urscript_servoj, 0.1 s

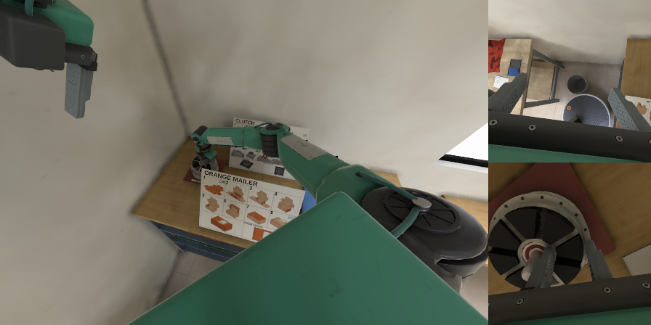R joints 69 16 -91 48 -102 72 100, 739 -166 94, 0 -1 -100, -92 -40 1, 41. L joints 151 15 -106 106 134 -115 -66, 379 100 699, 10 59 -80, 64 -66 -40, 110. Torso joints 886. Base. Head -30 49. Camera 124 -39 794, 57 -33 -75, -50 -87 0
servoj([1.2034, 0.2834, -1.5853, 0.8418, -1.7731, 1.2553, 1.7534]) # right
rq_move(159) # right
servoj([2.6398, 0.2654, -1.8419, 1.8560, 2.3330, -2.0086, -1.1540]) # left
rq_move(0) # left
set_torso([0.886])
set_base([0.000, 0.000, 0.0000])
set_head([-0.5204, 0.8506])

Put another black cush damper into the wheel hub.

servoj([1.2126, 0.2901, -1.5838, 0.8570, -1.7715, 1.2656, 1.7601]) # right
set_base([0.000, 0.000, -0.0001])
set_head([-0.5183, 0.8510])
